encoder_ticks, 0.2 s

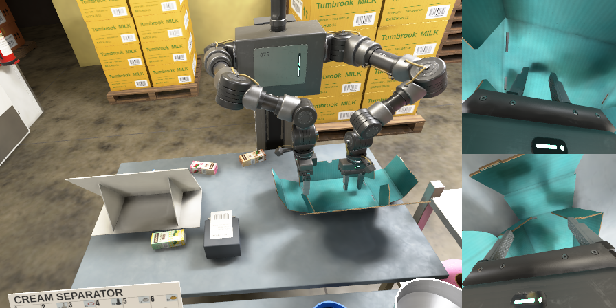R joints 96 -7 -109 81 -68 8 87, 510 45 892, 2 5 -100, -100 -2 -3, 110. L joints 93 33 -125 114 -56 -20 -11, 481 247 810, 17 1 -98, 3 -100 0, 42. Torso joints 731. Base. Camera 1298 -145 1685, -77 -7 -63, -1 100 -9
3141,1974,806,2970,1272,2134,3041,110,3108,2418,631,3339,1405,1822,1919,42,731,0,0,2048

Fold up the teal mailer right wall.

3132,1963,794,2964,1284,2126,3041,101,3190,2473,651,3417,1373,1865,1944,36,730,0,0,2048
